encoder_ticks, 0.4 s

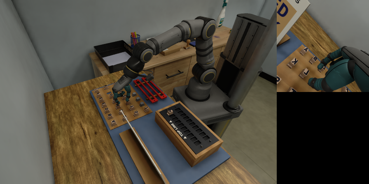R joints 2 11 18 91 -7 41 6, 544 124 90, 0 0 -100, 98 20 0, 11, tips 18 20 105, 18 58 105, 4 28 69. Torso joints 380. Base. Camera 601 609 550, -19 -73 -65, -96 27 -1
2076,2178,2250,3088,1968,2515,2116,11,18,20,105,18,58,105,4,28,69,380,0,0,2048

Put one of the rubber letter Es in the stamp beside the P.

2129,2367,2235,2878,1994,2540,1994,11,18,20,105,18,58,105,5,28,69,380,0,0,2048
